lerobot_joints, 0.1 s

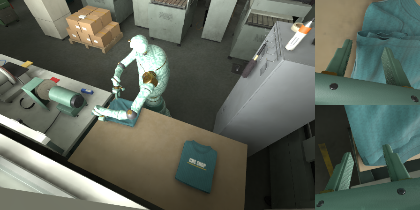R joints 57 7 -72 101 84 -115 -34, 396 65 52, 10 20 -97, 45 86 23, 47. L joints 67 49 -67 80 116 -103 -147, 513 307 51, -11 -21 -97, -43 -87 23, 48. Torso joints 314. Base. Camera 219 1113 1283, -14 -57 -81, -98 21 2
{"right_j1.pos": 56.7, "right_j2.pos": 7.1, "right_j3.pos": -72.2, "right_j4.pos": 101.3, "right_j5.pos": 84.1, "right_j6.pos": -114.6, "right_j7.pos": -33.6, "right_grip.pos": 43, "left_j1.pos": 66.8, "left_j2.pos": 48.9, "left_j3.pos": -66.8, "left_j4.pos": 80.1, "left_j5.pos": 116.4, "left_j6.pos": -103.2, "left_j7.pos": -147.5, "left_grip.pos": 43, "t1.pos": 314.1, "forward.pos": 0.0, "left.pos": 0.0, "turn_left.pos": 0.0}

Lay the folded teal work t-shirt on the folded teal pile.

{"right_j1.pos": 54.6, "right_j2.pos": 7.2, "right_j3.pos": -72.7, "right_j4.pos": 99.7, "right_j5.pos": 80.3, "right_j6.pos": -111.7, "right_j7.pos": -36.5, "right_grip.pos": 43, "left_j1.pos": 65.0, "left_j2.pos": 47.8, "left_j3.pos": -66.5, "left_j4.pos": 78.0, "left_j5.pos": 114.5, "left_j6.pos": -101.3, "left_j7.pos": -149.8, "left_grip.pos": 43, "t1.pos": 314.2, "forward.pos": 0.0, "left.pos": -0.1, "turn_left.pos": 0.0}
